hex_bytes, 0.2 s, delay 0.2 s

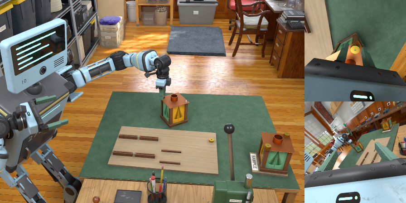R -360 613 901, 82 7 57, 51 35 -78, 110. L 41 876 1409, 0 100 0, 29 0 96, 38. Base. Camera 1028, -1 54 84, 100 2 0

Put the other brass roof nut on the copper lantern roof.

8008008008008008000008007FF664800800800A69800800800
